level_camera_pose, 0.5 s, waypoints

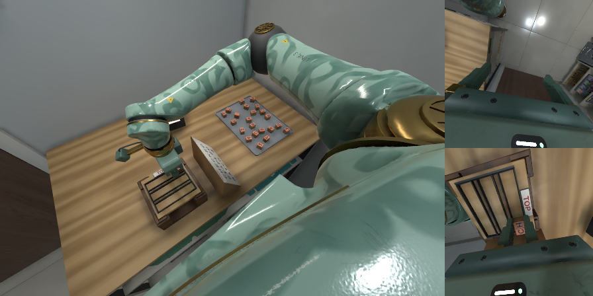R -150 465 237, -1 100 0, -58 0 82, 21. L -520 211 -170, 0 100 0, -76 0 -65, 110. Base. Head -40 56. Camera 559, 0 83 56, 100 0 0
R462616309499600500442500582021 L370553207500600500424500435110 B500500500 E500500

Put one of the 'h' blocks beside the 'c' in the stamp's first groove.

R463616309500600500442500582036 L370553208500600500424500435110 B500500501 E502500
